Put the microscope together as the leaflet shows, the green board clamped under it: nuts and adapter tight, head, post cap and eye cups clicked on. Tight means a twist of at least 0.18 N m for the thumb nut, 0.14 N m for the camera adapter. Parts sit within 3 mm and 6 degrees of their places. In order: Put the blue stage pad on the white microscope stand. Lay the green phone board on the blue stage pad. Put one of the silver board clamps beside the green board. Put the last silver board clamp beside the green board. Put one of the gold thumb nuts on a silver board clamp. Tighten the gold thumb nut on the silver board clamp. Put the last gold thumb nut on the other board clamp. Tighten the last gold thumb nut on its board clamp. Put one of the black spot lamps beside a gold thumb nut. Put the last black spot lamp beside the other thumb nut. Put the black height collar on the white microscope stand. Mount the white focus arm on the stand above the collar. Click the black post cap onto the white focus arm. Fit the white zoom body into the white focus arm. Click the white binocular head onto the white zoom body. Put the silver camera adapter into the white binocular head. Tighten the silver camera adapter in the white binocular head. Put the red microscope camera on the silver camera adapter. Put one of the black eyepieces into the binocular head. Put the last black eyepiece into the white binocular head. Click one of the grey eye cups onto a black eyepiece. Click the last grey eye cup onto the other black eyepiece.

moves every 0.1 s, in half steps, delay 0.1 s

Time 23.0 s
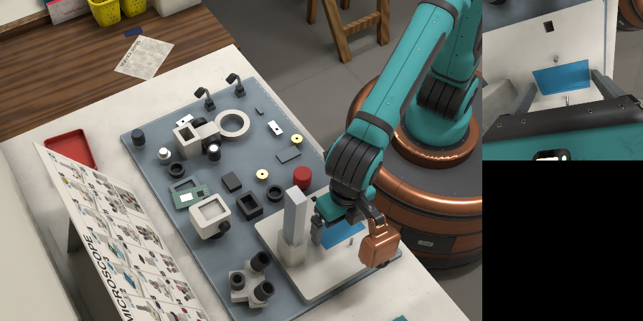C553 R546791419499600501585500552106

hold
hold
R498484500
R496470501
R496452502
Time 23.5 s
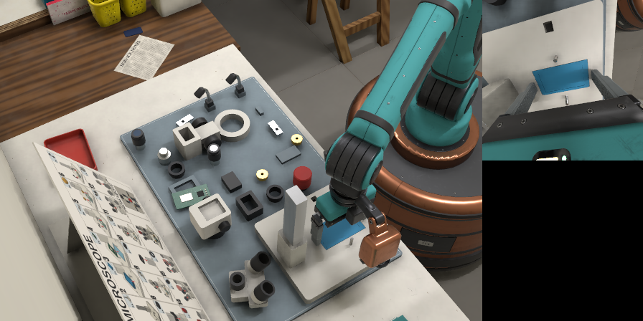C553 R546790419499600501585500552106

R495442509498500500503
R485436526
R471438544500502500494
R458452566500504500500
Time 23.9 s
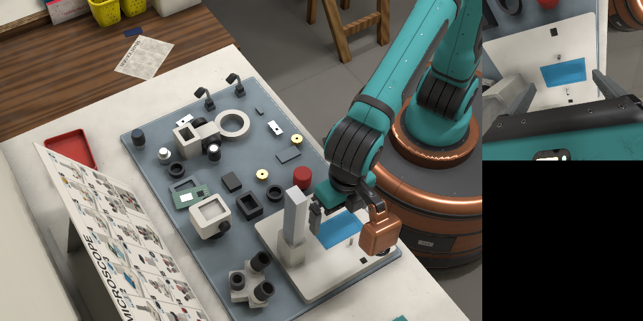C553 R544780421499600500585501552106

R447468577500506500500
R443480588500506500500
R439488590500506500496
R439492588500508500500
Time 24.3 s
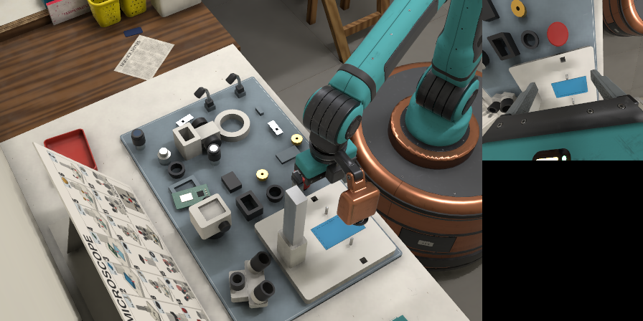C553 R535775434499600500587501549099

R436490587500508500500
R432488583500508500500
R425488578502506500500
R415490563502506500500
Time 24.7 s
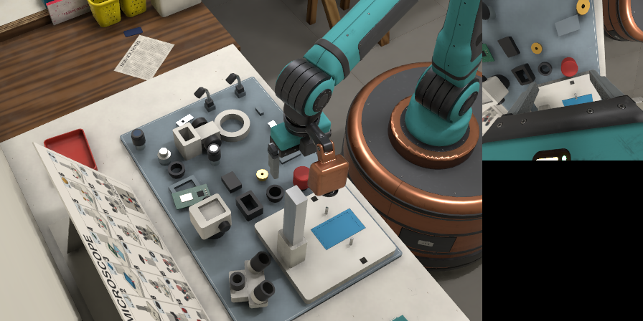C553 R524774449500600499589500545099

R407492544502508502497
R400496521500508502500
R395500501500508502500
R395504483500508500500
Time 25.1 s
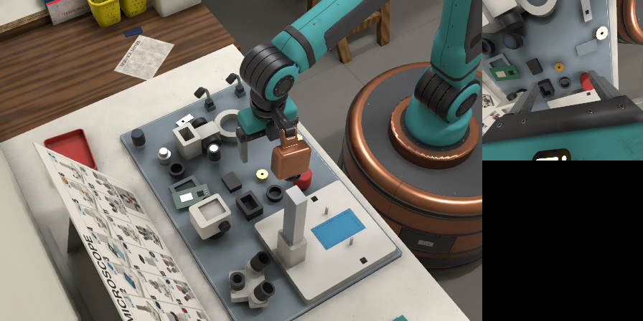C553 R507773456500600500591500541096

R396504473500508500500
R399504465500506502500
R402504460500506502500
R404506458500506502500
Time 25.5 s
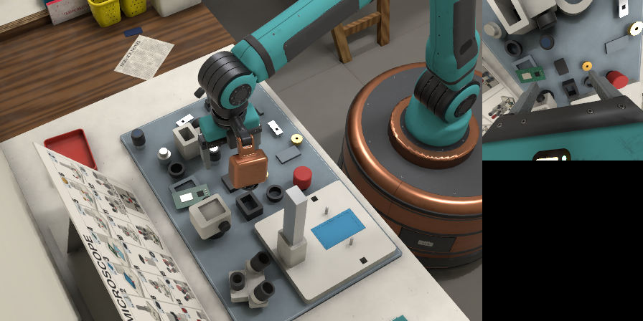C553 R489774451500600500593500537096

R406510460500506500500
R417522466500506500500
R434536472
R460546483500502502500
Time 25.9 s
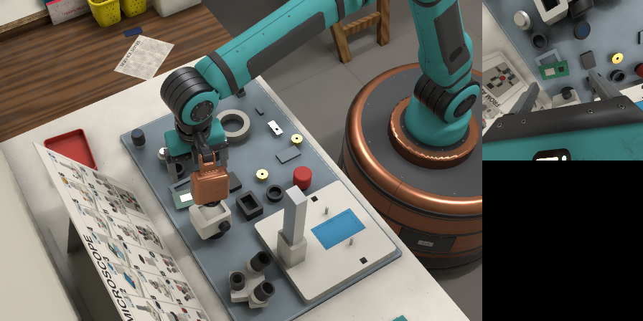C553 R473777444501600500594499534096

R481552490
R496554497
R502552500
R502546500
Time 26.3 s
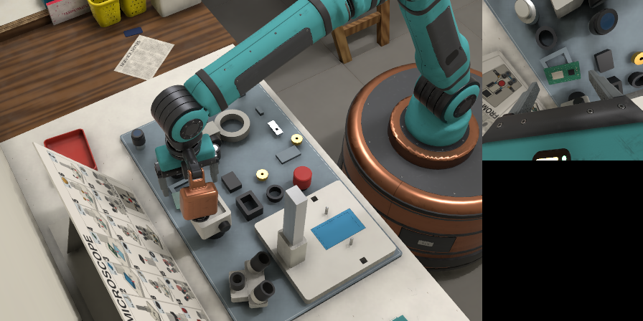C553 R469786442500600500594500533096

R502534502
hold
R502506502
hold
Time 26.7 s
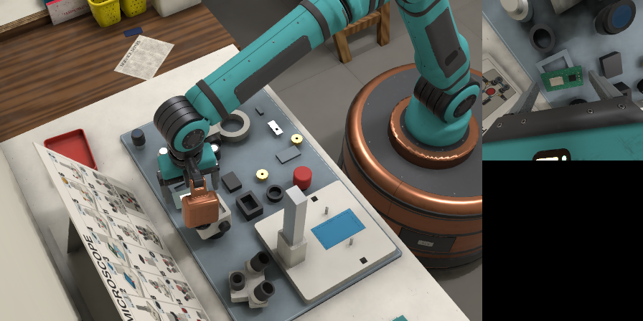C553 R469792442500600500594500533096

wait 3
R502498500
hold
hold
R500500500500502500497
R500504498500502500494
R500506498
R502506498
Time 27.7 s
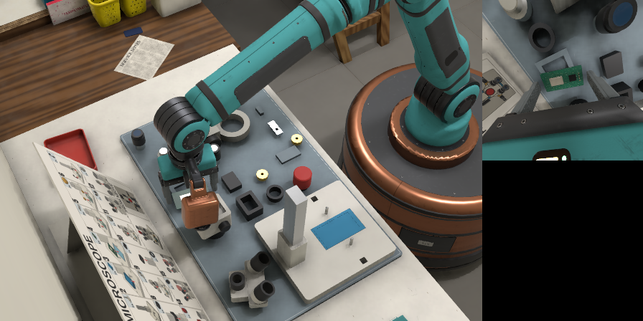C553 R469793441500600500595500532090

R502506500
R502506500
hold
R502500502500500500503
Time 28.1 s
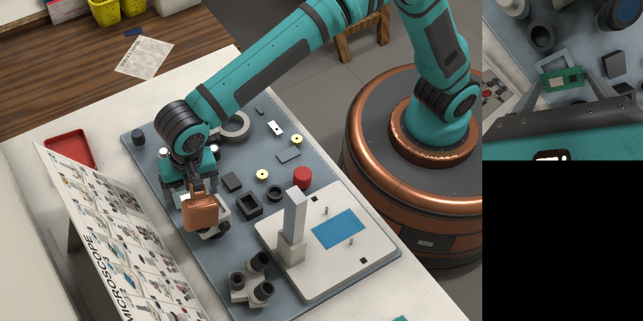C553 R469794441500600500595500532090

hold
R502496502500500500495
hold
hold
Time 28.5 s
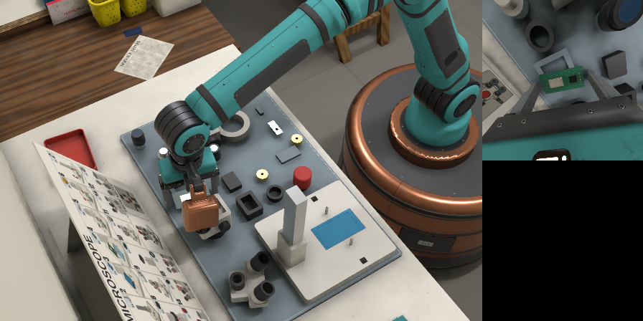C553 R469795441500600500595500532088

hold
hold
R500498502500500500494
hold
R500498502500500500494
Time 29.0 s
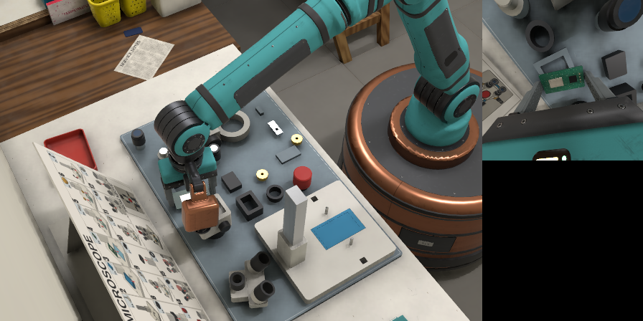C553 R469795441500600500595500532082

hold
R502496500500500500494
hold
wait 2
R502484502
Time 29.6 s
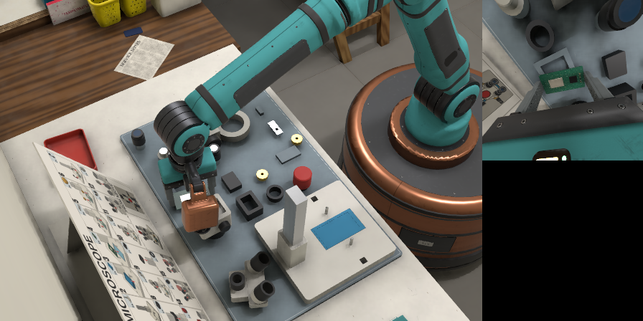C553 R469795441500600500595500532079

R502468502
R502450502
R504440501
R509434505
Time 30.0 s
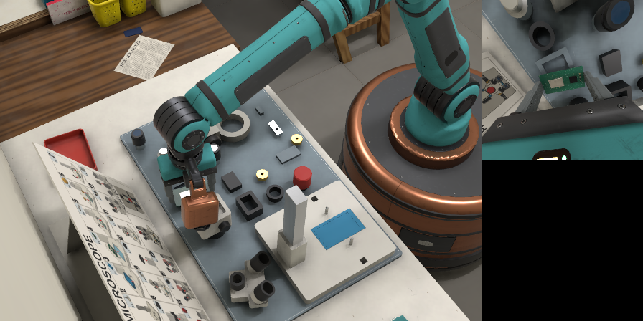C553 R469790441500600500595500532079

R517434510
R539438521500498500500
R562448530500496500500
R584464540500494500500
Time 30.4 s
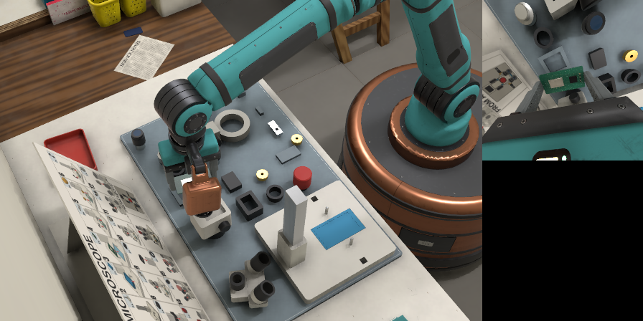C553 R472780442500600500595500533079

R596478544500492500500
R601490548500492500500
R601494546500494500500
R604496541500494500500
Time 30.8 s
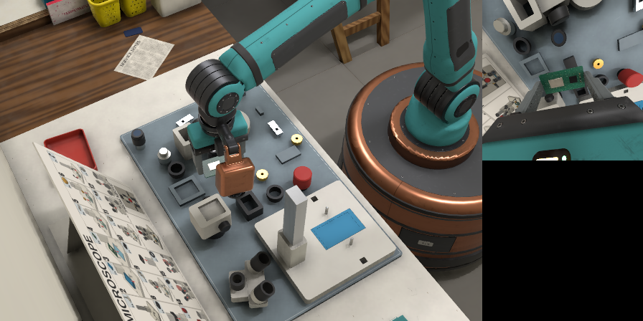C553 R487775450500600500593500537079

R605498533500492500500
R609498518500492498500
R607496502500492498500
R602498479500492498500
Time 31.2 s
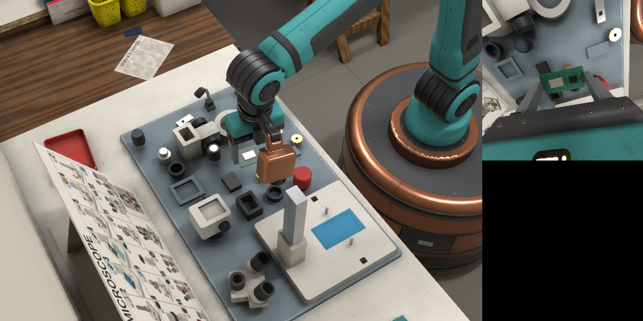C553 R505775456499600500591501541079

R597500457500492500500
R588504434500492500500
R578508419500492500500
R571512412498494498500
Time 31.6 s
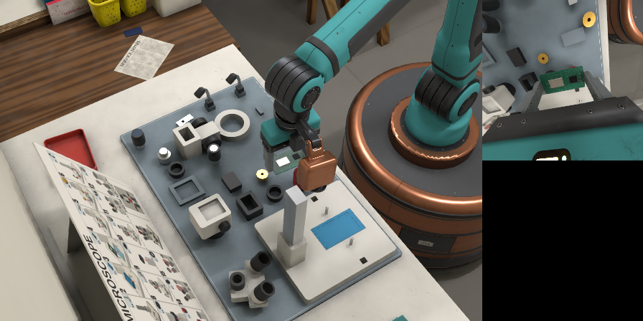C553 R522775450499600501589500545079

R569514412498494498500
R567512413498494498500
R565510413498494500500
R558514420500494500500
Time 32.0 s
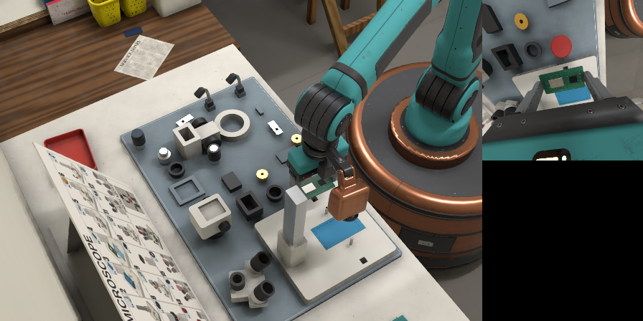C553 R535778434499600500587500549079

R552520431
R538528451498496498500
R524536469
R512536486
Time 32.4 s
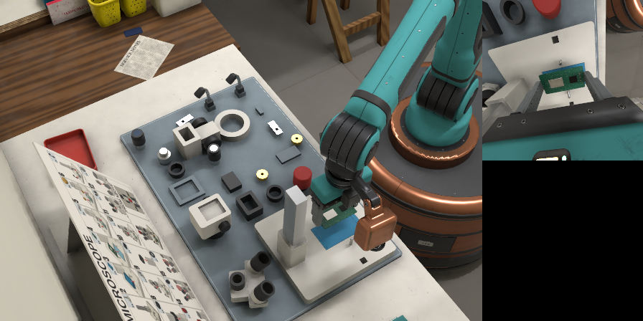C553 R544782421499600501586500551079

R505530495
R502526500500500500500
R500522502
R501516504
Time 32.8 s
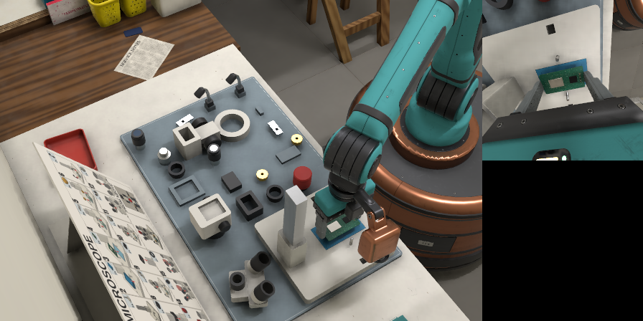C553 R546788419500600500585500552079

hold
hold
hold
hold
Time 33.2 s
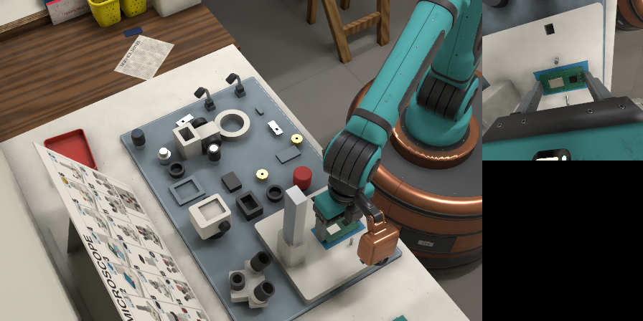C553 R546790419500600500585500552079

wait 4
R500498502
R500500502
hold
R502500502
R502500502
hold
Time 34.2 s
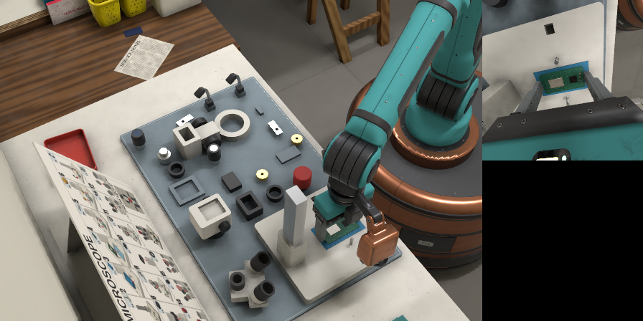C553 R546791419500600500585500552079

R500498502
hold
hold
R502496500
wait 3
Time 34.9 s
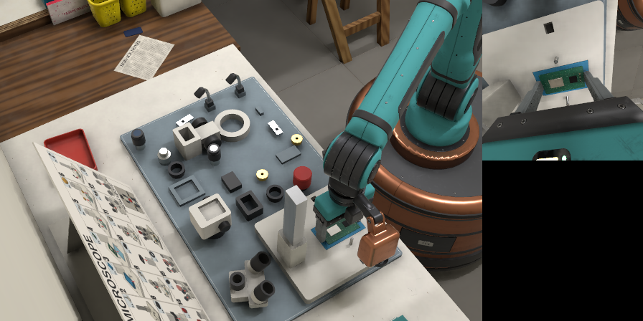C553 R546791419500600500585500552079

hold
hold
R501498504
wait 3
R500496502502500500514
R500496502502500500509
hold
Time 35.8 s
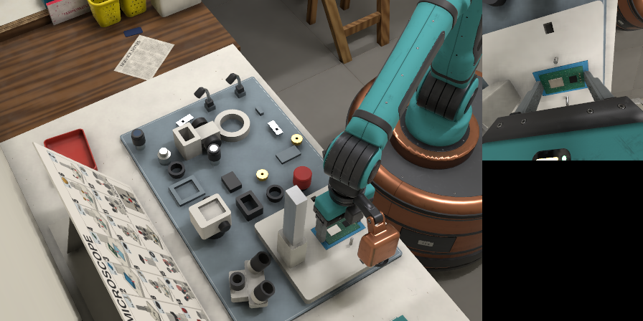C553 R546791419500600500585500552089

hold
hold
hold
R501486504
R501470504
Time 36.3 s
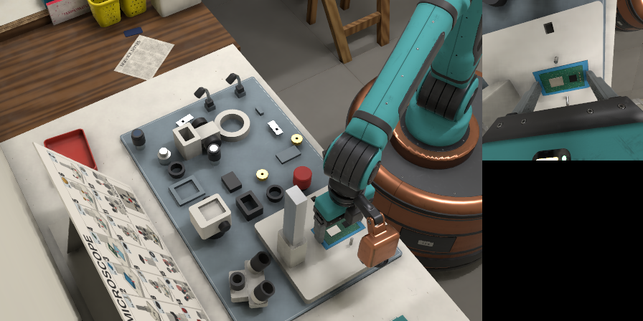C553 R546791419500600501585499552088

R499452506
R496442513498500500493
R484444532
R473450556500500500493
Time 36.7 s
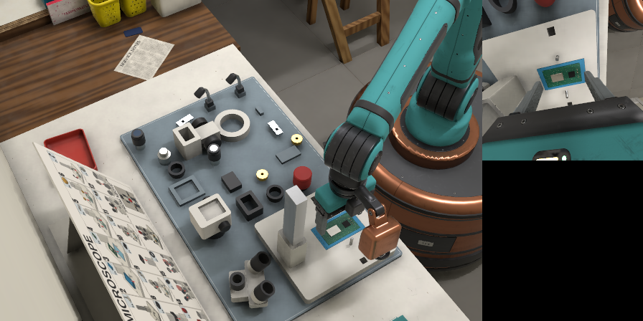C553 R546783420500600501585500552081

R466466579
R462480594500500500493
R461490602
R457494602500500502492
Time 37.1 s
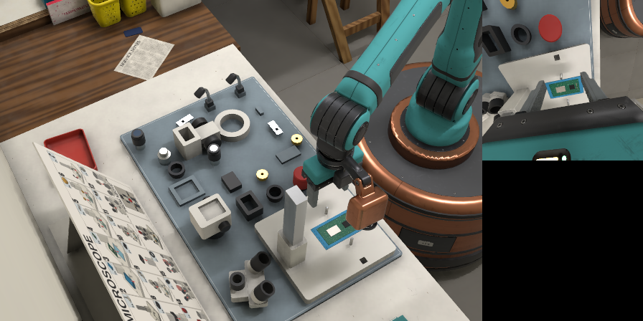C553 R539778433500600500585500552067

R454496601
R450496599500500502493
R453496603
R453494605500500500492
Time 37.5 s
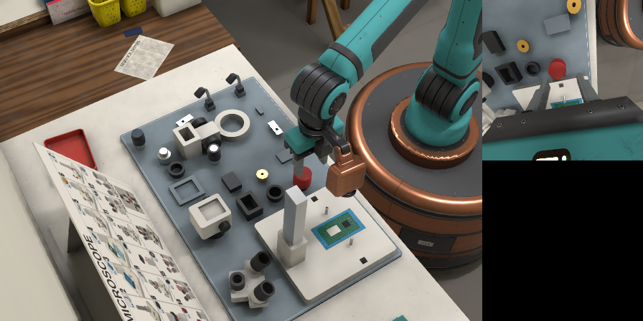C553 R531777451500600500585500552052

R455496607
R453496607502500500493
R453498605
R454504601500500502497
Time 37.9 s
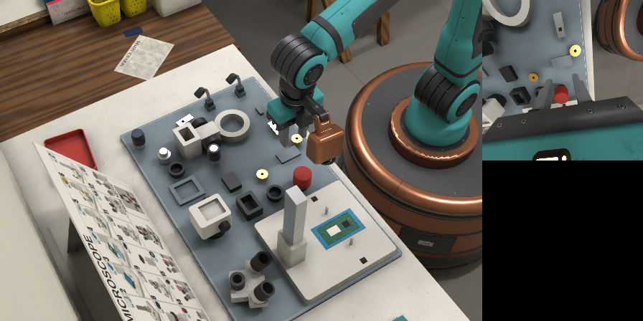C553 R523777469500600500585500552037

R461520592
R470536580
R480550561
R489556542
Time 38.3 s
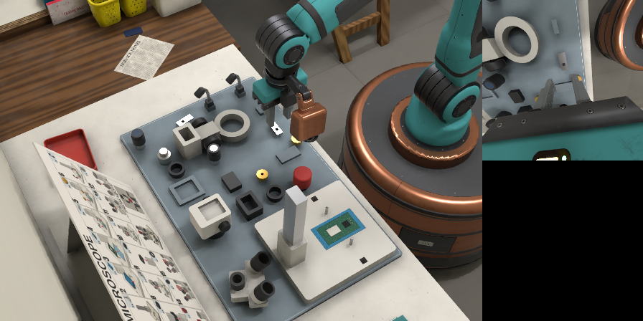C553 R516781485500600499585501552034

R495552521
R499546510
R501538504
R502530502
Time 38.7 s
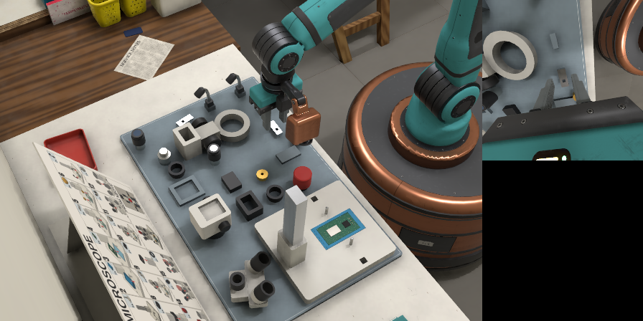C553 R515791489500600500585501552034

R502518500
hold
hold
hold
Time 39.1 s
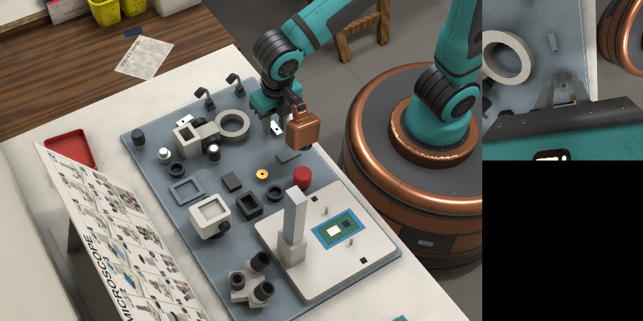C553 R515794489499600500585501552034

hold
hold
R502498500
hold
hold
R502498500500500500466
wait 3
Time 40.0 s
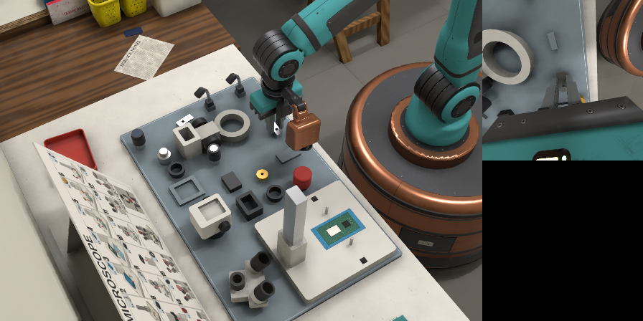C553 R515794488500600500585500552015

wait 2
R502484500
R502468500
R504448499
R506436497
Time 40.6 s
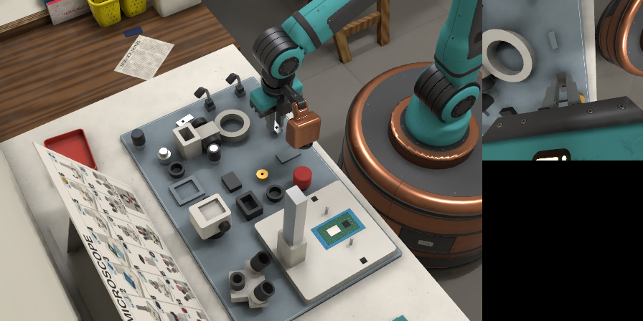C553 R515791488499600500585501552015

R514432480
R521436457
R532454431
R539474414
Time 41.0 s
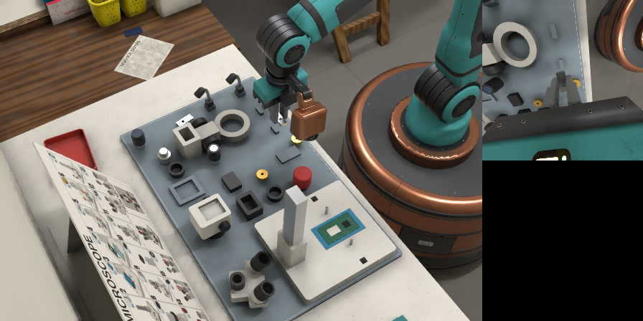C553 R517780484499600500585501552015

R548488403
R552494399
R551494395
R549496393
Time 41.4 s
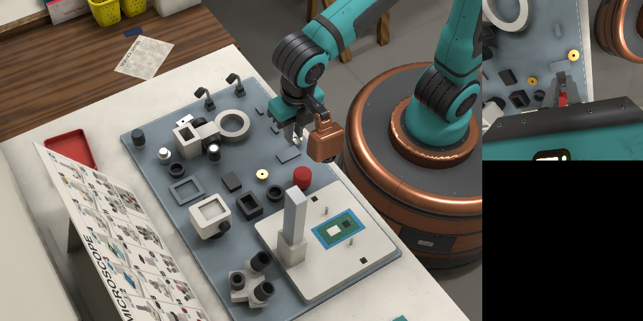C553 R525778467499600501585500552015

R547498393
R547500395
R545500397
R545498397
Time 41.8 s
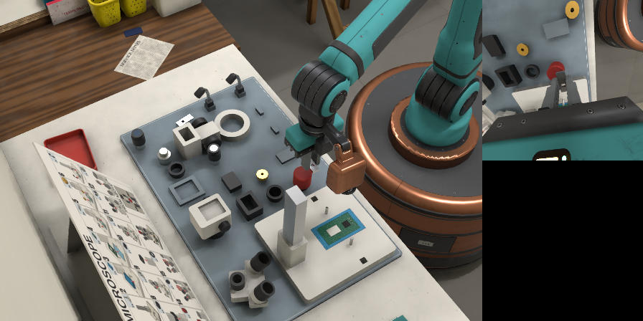C553 R534778448499600501585500552015

R543496398
R541494398
R542496400
R540498404
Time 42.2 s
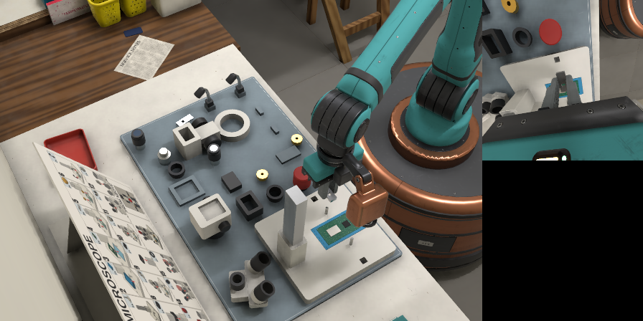C553 R541777430499600500585500552015

R541506412
R539516426
R531522446
R523526463
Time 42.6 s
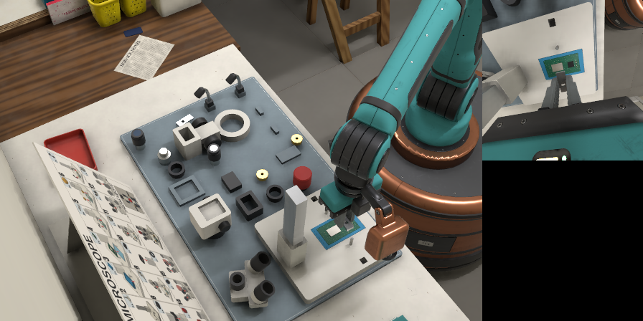C553 R548779415499600500585500552015

R512524482
R507522493
hold
R502504502
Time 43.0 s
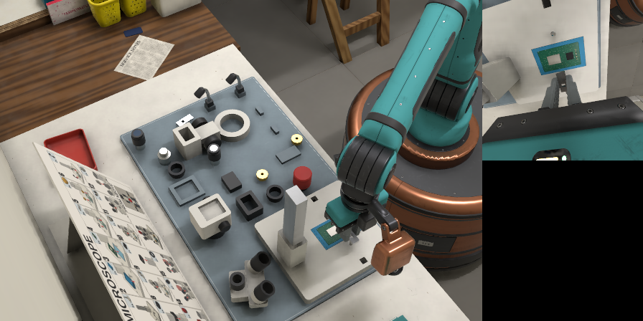C553 R550784411499600500585500552015

hold
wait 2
R501496504
hold
hold
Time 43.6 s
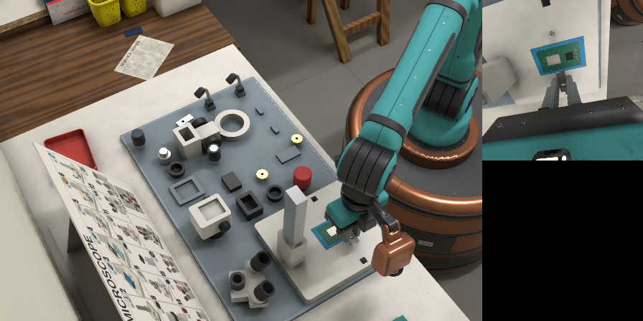C553 R550784411499600500585500552015

R501498506
hold
R501500506
hold
R502500502
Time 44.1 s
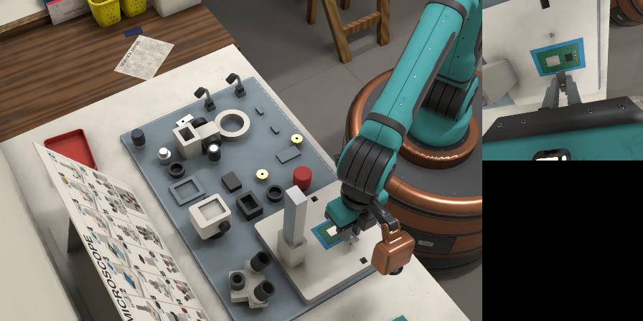C553 R550785412499600500585500552015

R502500502
R502500502
R500502502
R500502502
